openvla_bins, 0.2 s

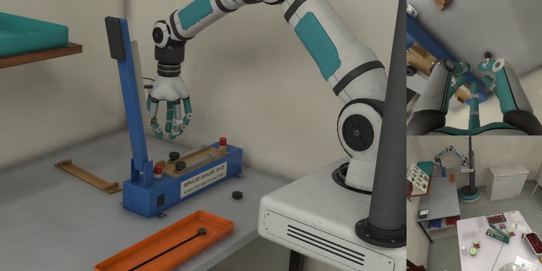R -93 -13 1751, -5 94 33, 66 -22 72, 36, tips 0 -26 147, 24 -8 146, 15 21 146, -15 21 146, -25 -7 146. Base. Camera 1498, 5 -94 -33

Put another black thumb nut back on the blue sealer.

123 130 147 131 55 102 57 128 128 128 128 128 128 128 128 128 128 128 128 128 128 128 128 128 128
